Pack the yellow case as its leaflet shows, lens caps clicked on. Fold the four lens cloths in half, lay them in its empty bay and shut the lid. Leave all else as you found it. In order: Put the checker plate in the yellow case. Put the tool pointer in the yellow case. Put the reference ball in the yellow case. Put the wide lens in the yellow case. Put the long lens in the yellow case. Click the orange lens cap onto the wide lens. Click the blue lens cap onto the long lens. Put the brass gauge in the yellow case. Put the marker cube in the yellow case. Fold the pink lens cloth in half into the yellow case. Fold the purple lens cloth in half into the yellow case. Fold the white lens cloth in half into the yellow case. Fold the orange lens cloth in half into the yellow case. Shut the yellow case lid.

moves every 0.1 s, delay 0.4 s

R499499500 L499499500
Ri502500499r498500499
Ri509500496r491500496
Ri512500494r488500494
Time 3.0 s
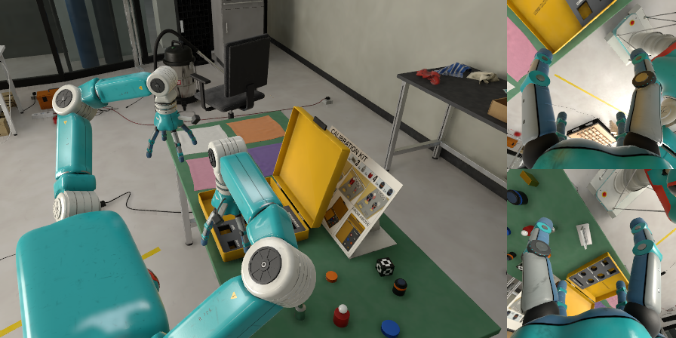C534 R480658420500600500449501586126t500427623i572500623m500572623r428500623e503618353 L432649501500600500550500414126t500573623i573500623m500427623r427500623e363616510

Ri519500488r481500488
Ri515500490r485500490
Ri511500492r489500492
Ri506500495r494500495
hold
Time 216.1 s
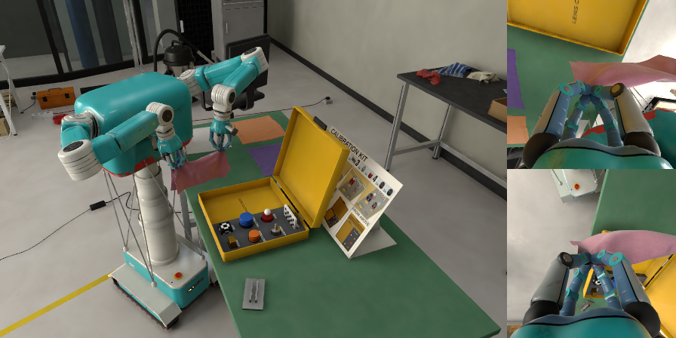C534 R423688539512599508598490483006t500491623i508500621m500510623r491500622e371645480 L461688566488599492484490402000t500506620i509500621m500493620r496500619e496627637

hold
hold
hold
hold
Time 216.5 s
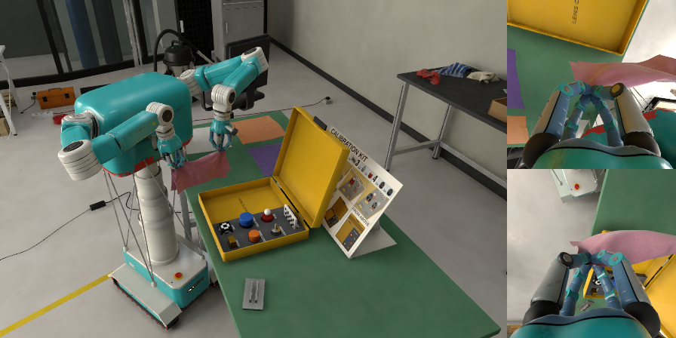C534 R423688539512599508598490483006t500491623i508500621m500510623r491500622e371645480 L461688566488599492484490402000t500506620i509500621m500493620r496500619e496627637

hold
hold
R500499501
R502499503 L502499502
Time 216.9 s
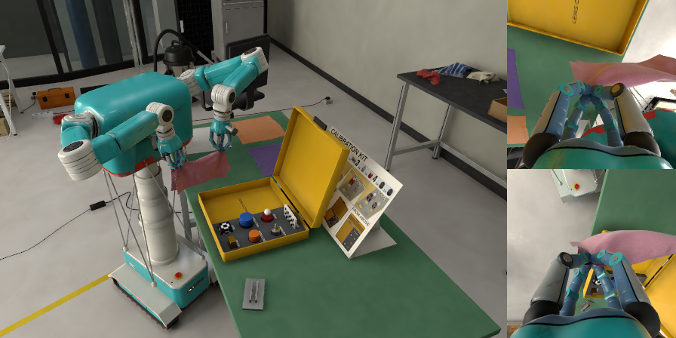C534 R423688539512599508598490483006t500491623i508500621m500510623r491500622e371645480 L461688566488599492484490402000t500506620i509500621m500493620r496500619e496627637

R504499506500501500500 L505499504500501500500
R506499509500502500500 L508499506500503500500
R509499512500503500500 L511499507500503500500
R511499514499504500500 L515500509500503499500
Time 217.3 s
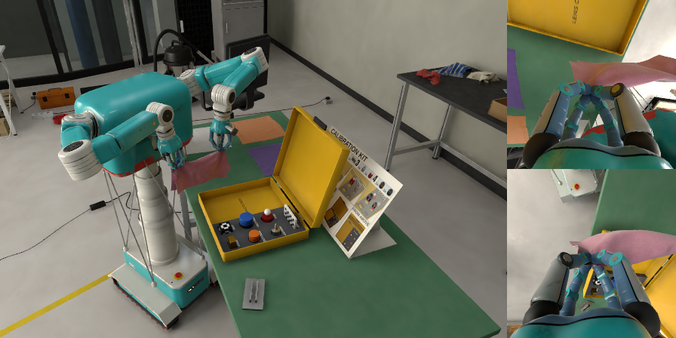C534 R424688539512599508598490483006t500491623i508500621m500510623r491500622e371645480 L461688566488599492484490402000t500506620i509500621m500493620r496500619e496627637

R513500517499505501500 L517500510500504499500
R514500518500504501500 L518500511500505500500
R515499517500504500500 L518499511500505500500
R515499517499505500500 L518499511501504499500
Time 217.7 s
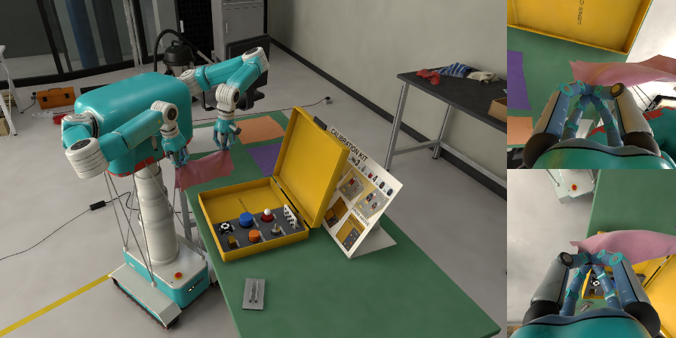C534 R427689543512599508597490479006t500491623i508500621m500510623r491500622e375645482 L465688568488599492480490402000t500506620i509500621m500493620r496500619e497627640

R515500518499505500500 L518499511501504499500
R514501518500504500500 L519501511500505500500
R514502517500504500500 L518503510500505500500
R514505514500504500500 L517505509500504499500
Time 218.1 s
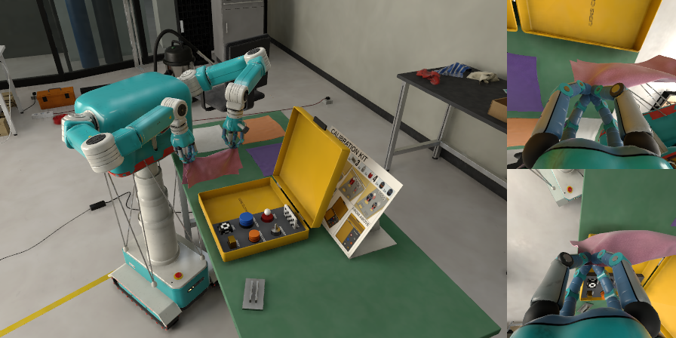C534 R434689550511599506596491473006t500491623i508500621m500510623r491500622e384644488 L473689573488599493473490404000t500506620i509500621m500493620r496500619e499629646

R513508512500504500500 L515508507500503499500
R510511509 L513510505500503500500
R509512507500502499500 L511512504
R508514504 L509514503
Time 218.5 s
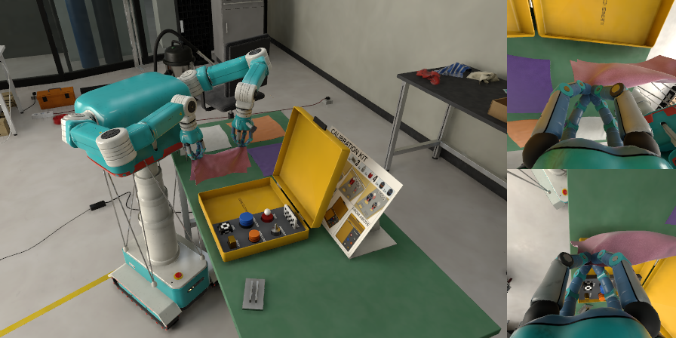C534 R440690557511599505594491467006t500491623i508500621m500510623r491500622e392643495 L481690577488599495467491406000t500506620i509500621m500493620r496500619e500631651

R507515503500501500500 L507515501500501499500
R506515501 L507515499e501504496
R506514499500501500500 L507514497500501500500
R506514496 L507513495500501500500
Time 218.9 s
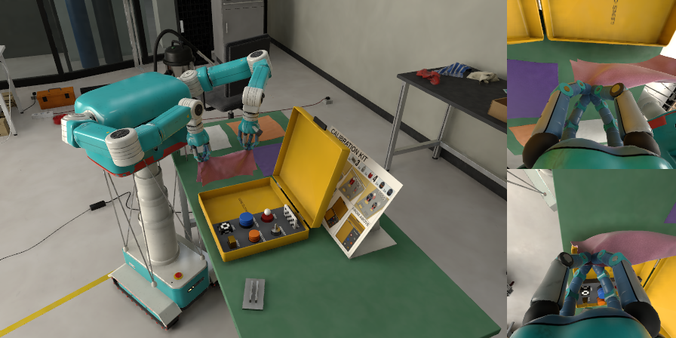C534 R445695560511599505593491463006t500491623i508500621m500510623r491500622e397646499 L487695578488599495464491407000t500506620i509500621m500493620r496500619e501635653

R506513494499501499500 L507513494
R506512491 L507512491499501499500
R506510489499500500500 L506510489
R506508487499500500500 L505508487
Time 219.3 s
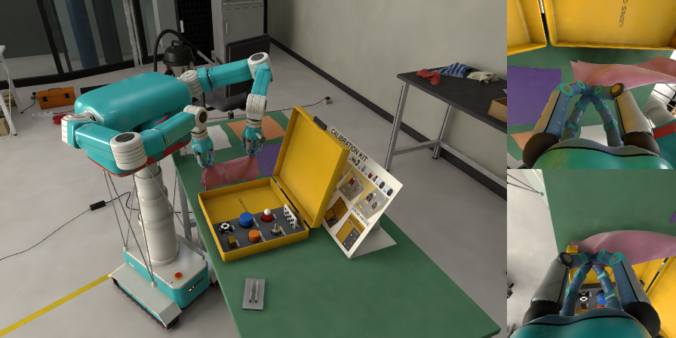C534 R448702560511599504592491462006t500491623i508500621m500510623r491500622e398650500 L490702577488599495463491408000t500506620i509500621m500493620r496500619e502637652

R505508486 L505508486499500500500
R505508485499500499500 L505508486
R504507486 L505507486499500499500
R504507486e496502495 L505507486499500499500
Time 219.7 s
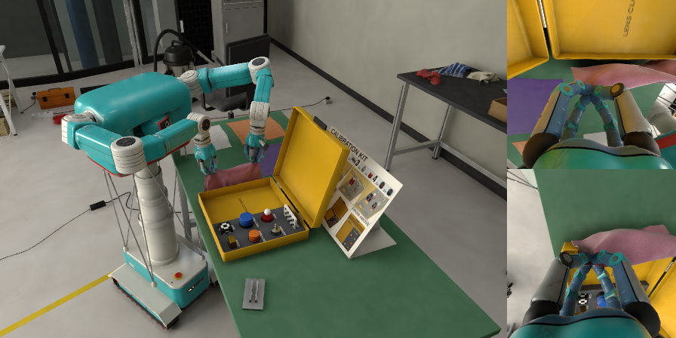C534 R451707557511599503592491461006t500491623i508500621m500510623r491500622e398653500 L493707574489599495462491408000t500506620i509500621m500493620r496500619e502641648

R505508486499500500500 L505508486498500499500
R505508486 L505508487
R505507487499500499500 L504507487
R504507487499500499500 L504507487
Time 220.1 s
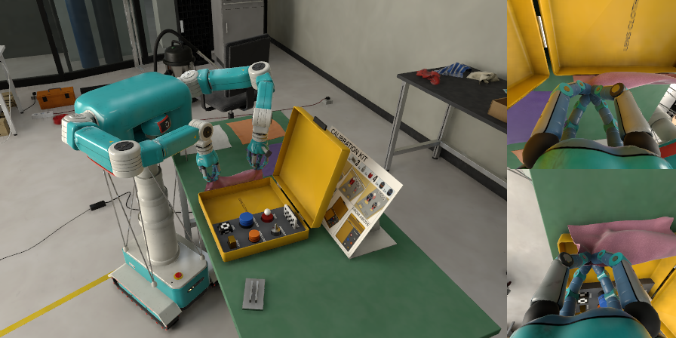C534 R454712550512599502592490462006t500491623i508500621m500510623r491500622e396655497 L496711567489599494461490408000t500506620i509500621m500493620r496500619e502644642

R504508488 L504507488499499499500
R504508488499500500500 L504507489
R504507488498500499500 L504507489
R504507488 L504508489499500500500
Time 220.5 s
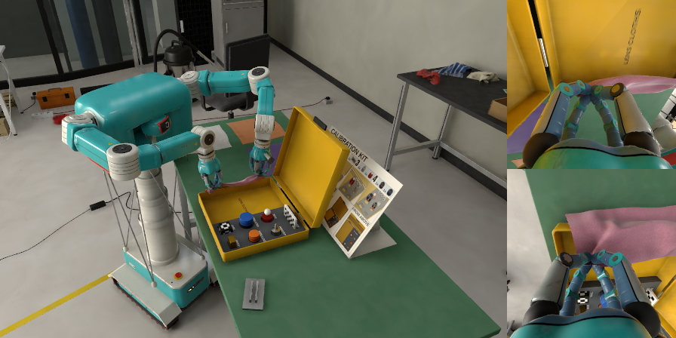C534 R456715544512599501592489462006t500491623i508500621m500510623r491500622e395657496 L498715561490599492461489408000t500506620i509500621m500493620r496500619e501647637

R504508488 L504508489
R504508488499499500500 L504507489498500499500
R504507489 L503507489
R504507489499500499500 L503507489
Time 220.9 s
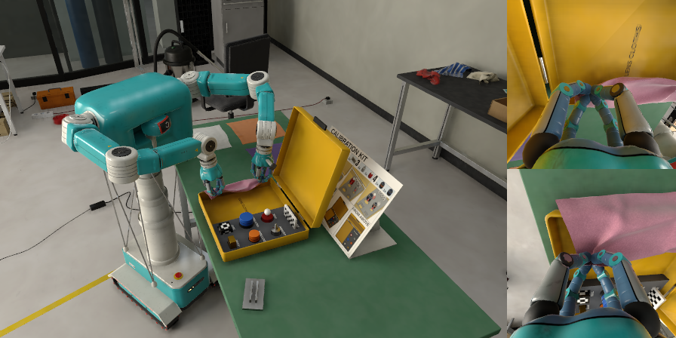C534 R458719538513599499592487462006t500491623i508500621m500510623r491500622e394659495 L500719555490599491462488408000t500506620i509500621m500493620r496500619e500650632

R503507488499500499500 L504507489499499499500
R503507489 L504506490
R503505491 L503505491
R503504492499500500500 L503504492
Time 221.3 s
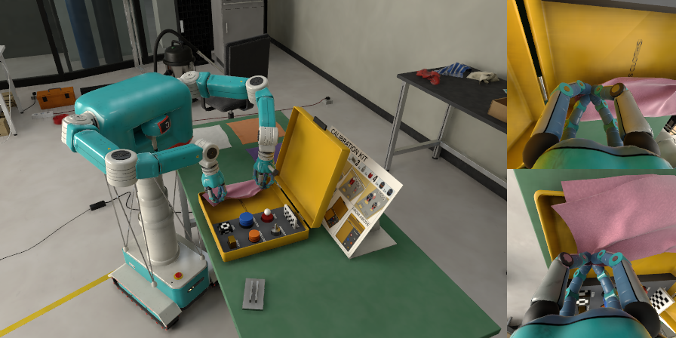C534 R460723533513599499592487463006t500491623i508500621m500510623r491500622e393661494 L502723550491599489462487408000t500506620i509500621m500493620r496500619e499654627

R503504491 L502504491
R503504491 L503504491499500500500
R503504491 L503504491
R503504491499500499500 L503503491
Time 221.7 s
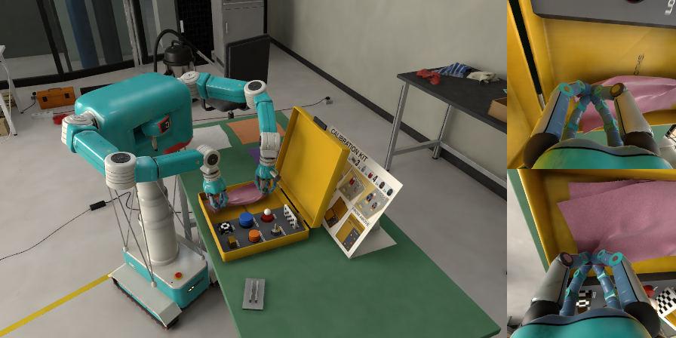C534 R462727528514599498592486463006t500491623i508500621m500510623r491500622e392663493 L504726546491599489463486408000t500506620i509500621m500493620r496500619e497657623

R502503492 L502503492
R502502492 L502503493499500499500
R502502494 L503503494
R501502496 L502502495
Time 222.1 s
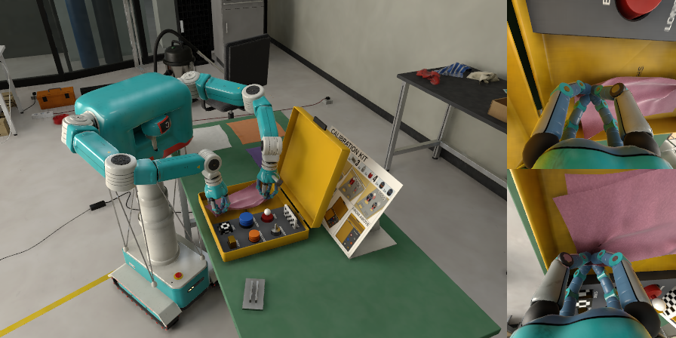C534 R463729524514599497592486463006t500491623i508500621m500510623r491500622e392665493 L505729542491599488463485408000t500506620i509500621m500493620r496500619e495659618

R501501497 L501500497
hold
hold
hold
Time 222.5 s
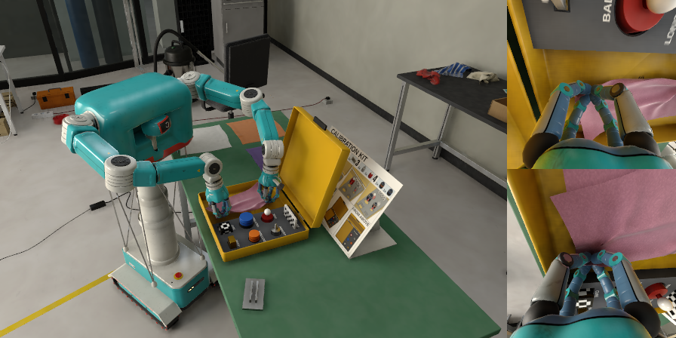C534 R464731521514599497592485464006t500491623i508500621m500510623r491500622e391666493 L506731538492599487463485408000t500506620i509500621m500493620r496500619e493662614

hold
hold
hold
hold
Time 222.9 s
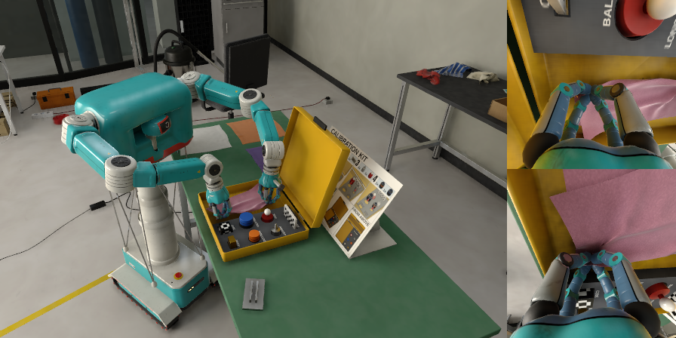C534 R465731520514599496592485463006t500491623i508500621m500510623r491500622e391666493 L506731538492599487463485408000t500506620i509500621m500493620r496500619e492662613

hold
hold
hold
hold
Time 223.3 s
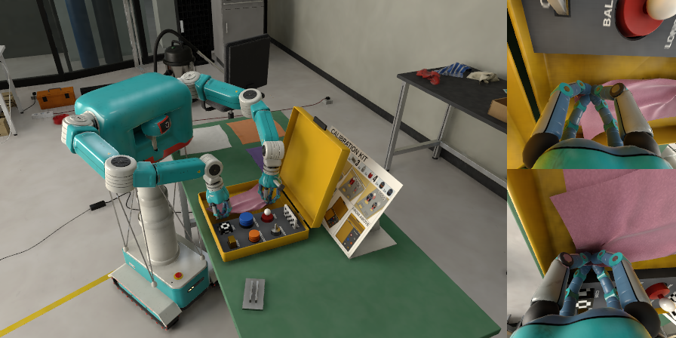C534 R465731520514599496592485463006t500491623i508500621m500510623r491500622e391666493 L507731538492599487463485408000t500506620i509500621m500493620r496500619e492662613

hold
L499499500
hold
hold
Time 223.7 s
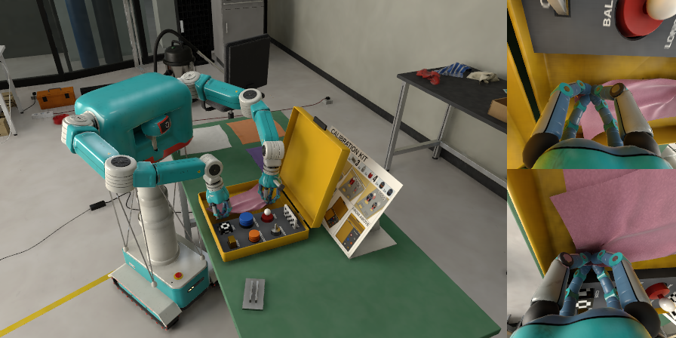C534 R465731520514599496592485463006t500491623i508500621m500510623r491500622e391666493 L507731538492599487463485408000t500506620i509500621m500493620r496500619e492662613

hold
hold
hold
hold
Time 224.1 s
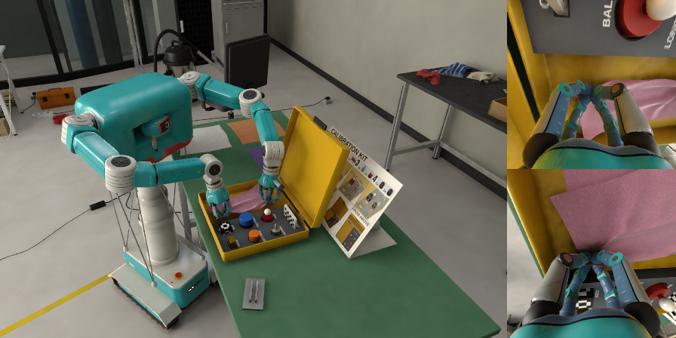C534 R465731520514599496592485463006t500491623i508500621m500510623r491500622e391666493 L506731538492599487463485408000t500506620i509500621m500493620r496500619e492662613

Rt500516490i481500488m500477484r521500486
Rt500515491i482500489m500478485
Rt500514491i483500489m500479486r519500487 Lt500491495i483500490m500515491r512500493
Rt500509495i489500495m500485492r513500493 Lt500493496i485500491m500513492r510500494
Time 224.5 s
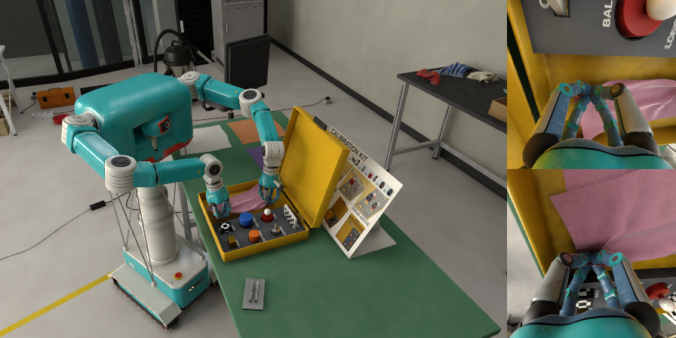C534 R465731520514599496592485463006t500491623i508500621m500510623r491500622e391666493 L506731538492599487463485408000t500506620i509500621m500493620r496500619e492662613

Rt500500499i500500501m500497498r501500499 L500498500i486500492m500512493
R499499500t500496500i506500502m500503500r496500501 Lt500497498i492500495m500507496r503500498
Rt500496500i506500502r495500501 Lt500503501i501500500m500498501r495500502
R500498500t500496500i507500502m500503499 Lt500506502i504500502m500494503r490500504
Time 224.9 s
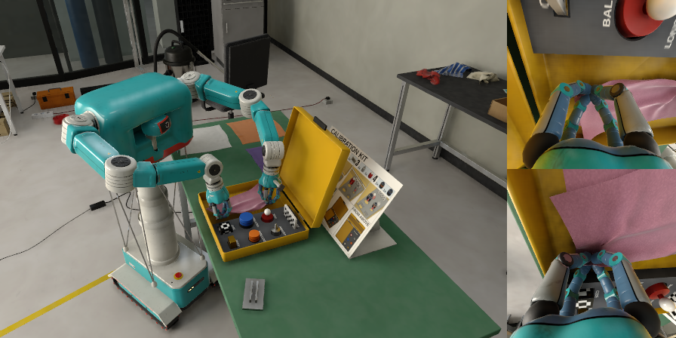C534 R465731520514599496592485463006t500491623i508500621m500510623r491500622e391666493 L506731538492599487463485408001t500507621i509500621m500493620r496500619e492662613

R500498500t500496500i506500501m500505500r495500500 Lt500508502i507500502m500491503r488500504
Ri504500500m500504500 Li507500502m500492502r491500503
Ri502500500r498500500 L499498500i504500500m500496500r495500501
Rm500501500
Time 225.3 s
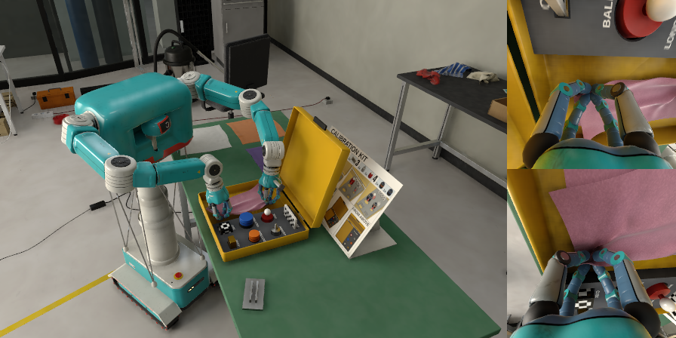C534 R465731520514599496592485463013t500487623i513500623m500513623r487500623e391666493 L507731537492599487463485408006t500510622i511500622m500491621r494500620e492662613

R499498500t500497500i503500500m500503500r497500500 Lt500503500i503500500m500497500r496500500
Re500496500 L500498500i503500500r497500500
Ri502500500
R500498500 Lm500499500
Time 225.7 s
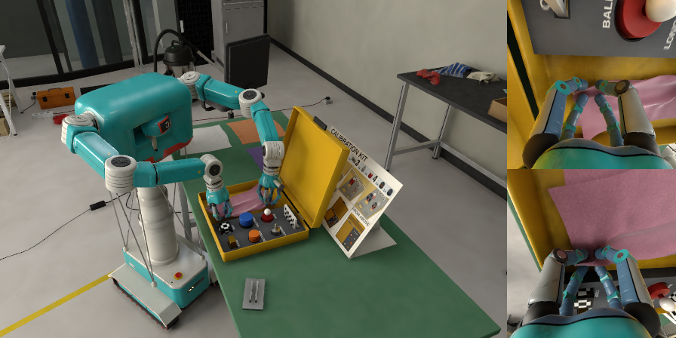C534 R465731520514599496592485463020t500484623i517500623m500517623r484500623e391666493 L507731537492599487463485408020t500516623i516500623m500483623r484500623e492662613

R500497500t500498500i502500500m500502500r498500500 L499498501t500502500i502500500m500498500r498500500
R500494499 L500494500
R500492499t500498500i502500500m500502500r498500500 L500491499t500502500i502500500m500498500r498500500
R500491499r498500500 L500490498r498500500
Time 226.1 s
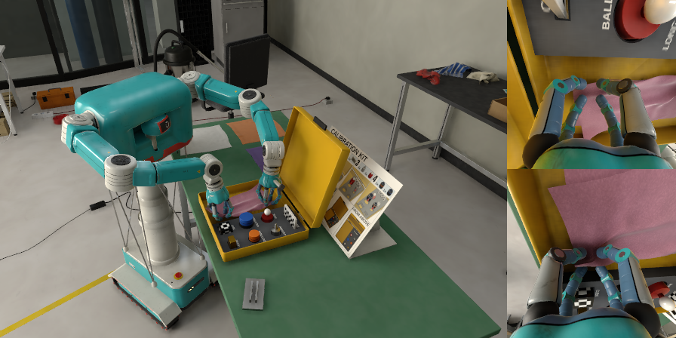C534 R465731520514599497592485463025t500481623i519500623m500519623r481500623e391665493 L507731537492599487463485408025t500519623i519500623m500481623r481500623e491662612

R500490499i501500500 L500491498
R500489499 L500490499
R500490499 L499489499
R500490499 L500489499
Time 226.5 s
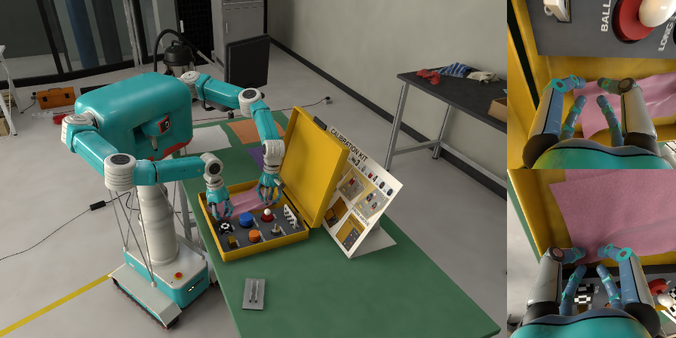C534 R465729519514599496592485463028t500479623i521500623m500521623r480500623e391664493 L507729537492599487463485408028t500521623i521500623m500479623r480500623e491661612

R500491499 L500491499
R500492499 L500493500
R499494500 L500494500
R499496500
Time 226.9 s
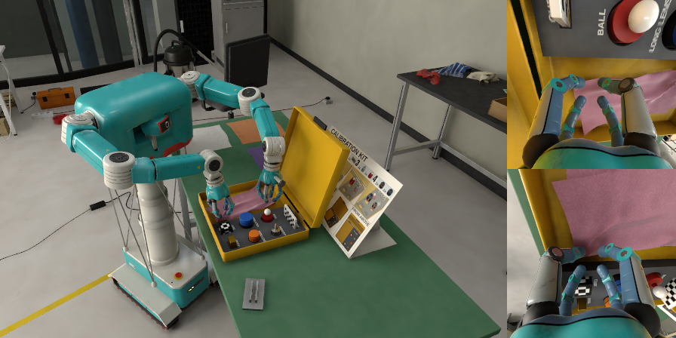C534 R465726519514599496592485464029t500479623i521500623m500521623r478500623e391662492 L507725536492599487463485408029t500521623i521500623m500479623r478500623e491660612

hold
hold
R499499503 L497499503
R497499506500500501500i499500500m500499500r501500500 L496499505501500500500t500499500i499500500m500502500r501500500
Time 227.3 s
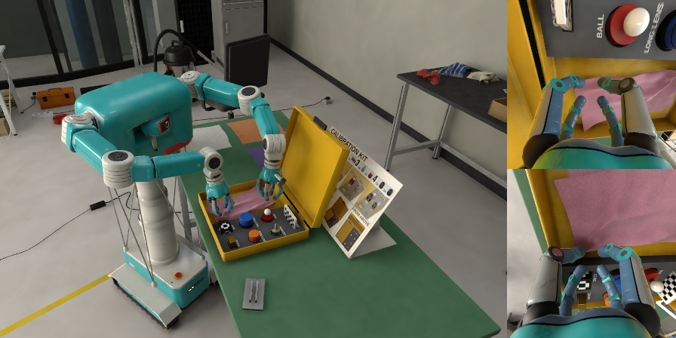C534 R465723518514599496592485463029t500479623i522500623m500521623r478500623e391661492 L507723536492599487463485408029t500521623i521500623m500479623r478500623e491658611

R496499509501499501500t500504499i493500498m500494498r506500498 L495499508502500500500m500501500
R495499511502499502500t500502500i498500500m500498500r502500500 L494499509503500500500
R494500513502500502500t500504499i494500498m500494498r506500498 L492499511503499500500t500496498i494500498m500506498r506500498
R493500516502500502500t500501501i500500501m500500501r501500501 L491500513503499500500t500498500i497500500m500502500r503500500
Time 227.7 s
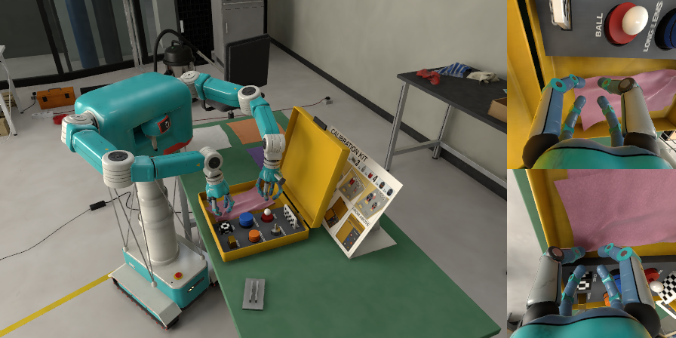C534 R465723519514599497592485463029t500479623i522500623m500521623r478500623e391661492 L507723536492599487463485408029t500521623i521500623m500479623r478500623e491658612

R493501517503499503500t500503499i495500498m500496498r504500498 L491501515504499500500t500496499i495500498m500506498r505500498
R493502517503499503500t500499501i501500501m500502501r498500501 L491501514504499501500t500492497i490500495m500511495r511500495
R494504513502499502500t500499501r499500501 L492503511503499501500t500500501i501500501m500499501r499500501
R495505510i503500501 L494505508m500496502
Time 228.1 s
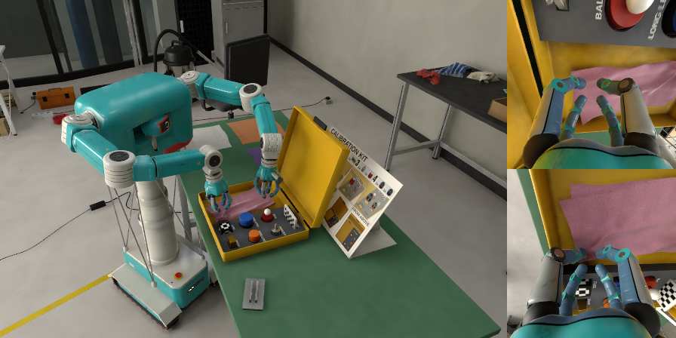C534 R463723524512599499593489464022t500482622i517500622m500517622r483500622e392661493 L504723540492599491464489407024t500519622i518500622m500482623r481500622e493657614

R496506506m500501501 L496506506
R497506504 L497506505
R498507504 L497507504t500501500r499500500
R498507503 L498507503
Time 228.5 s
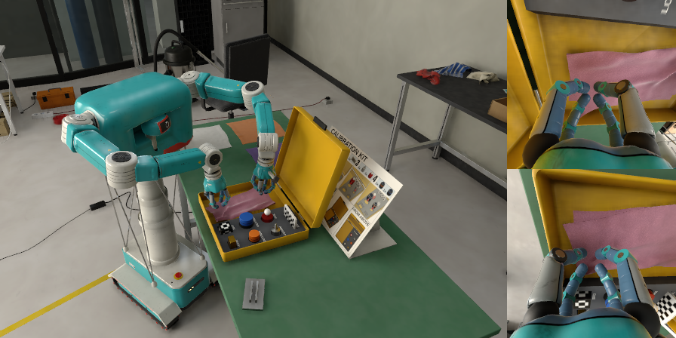C534 R461725530508600503593493465023t500482623i517500623m500518623r482500623e393663494 L501725546491600496465493407015t500515622i514500621m500487621r486500621e495656618

R499506502 L498506503
R499505502 L498505502
R498503502 L499503502
R498502502 L499502501
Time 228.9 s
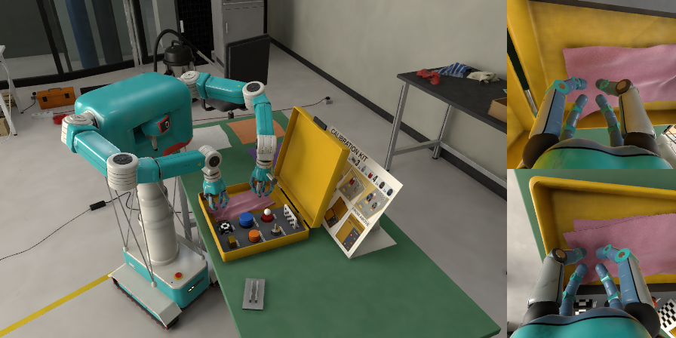C534 R460728532508600503593493465024t500481624i518500623m500518623r482500623e393665494 L500728547491600496465493407022t500518623i518500623m500483623r482500623e496657620

L499500501
hold
hold
hold
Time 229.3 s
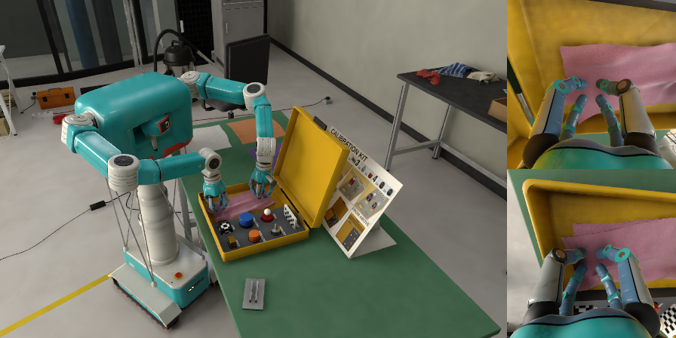C534 R459731532508600503593493465024t500481624i518500623m500518623r482500623e393666494 L500730548491600496465493407022t500518623i518500623m500482623r482500623e496658620

hold
R500499500
L499500501
R499500501 L500500500
R499500502500502500500 L501500499500502500500
R500500502500503500500 L501499498500503500500
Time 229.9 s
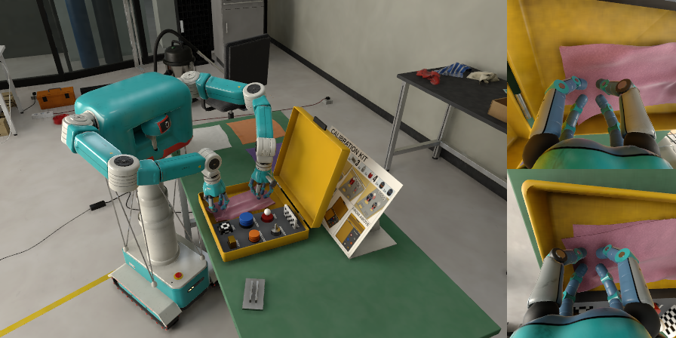C534 R459731532508600503593493465024t500481624i518500623m500518623r482500623e393667494 L500731548491600496465493407022t500518623i518500623m500482623r482500623e496659620

R501499502500503500500 L501499498500503500500
R500499502500503500500 L502499497500503499500
R500499503500504500500 L502500497500504499500
R500499503500504500500 L502499497500504500500
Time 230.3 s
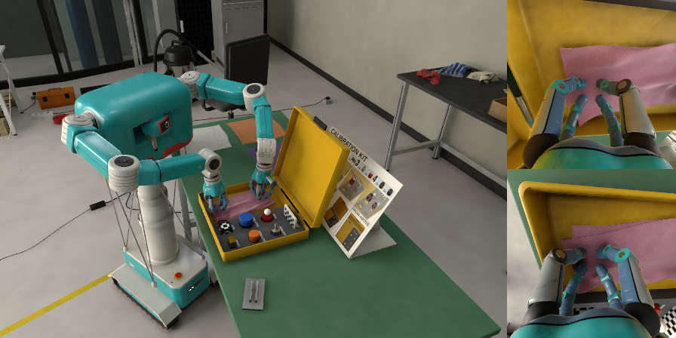C534 R459732533508600503593493463024t500481624i518500623m500518623r482500623e393667495 L500731548491600496463493407022t500518623i518500623m500482623r482500623e496659620

R500500502500503500500 L502499498500503500500
R500500502500503500500 L501500497500503500500
R500500503500504500500 L501500497500504500500
R501499503500504500500 L502499497500504500500
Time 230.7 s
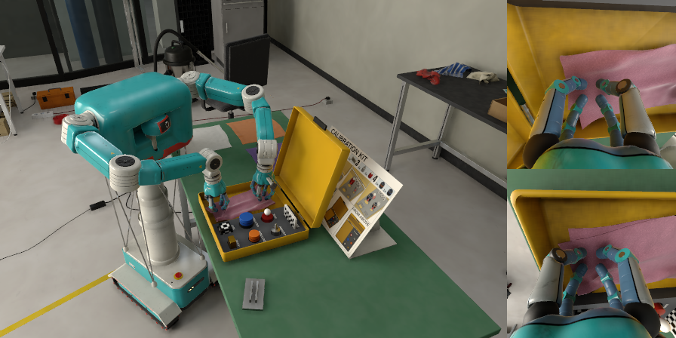C534 R460732533508600502591494459024t500481624i518500623m500518623r482500623e394667495 L501732547492600497459494409022t500518623i518500623m500482623r482500623e495660618

R501499503500503500500t500500499 L502499498500503500500
R501499503500503500500 L501499497500503500500
R500499502500504500500 L501499497500504500500
R500499502500504500500 L502499497500504500500
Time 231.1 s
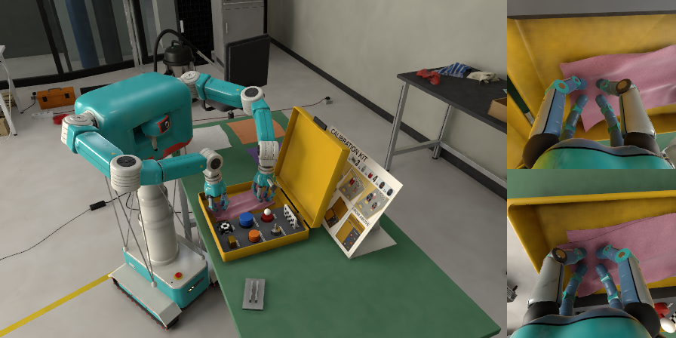C534 R460732534508600502588494453023t500482624i518500623m500518623r482500623e394668496 L502732545491600498454494412022t500518623i518500623m500482623r482500623e494661616

R500499503500503500500 L502499497500503500500
R501499503500503500500 L501499498500503500500
Rt500500501 L500499499
hold
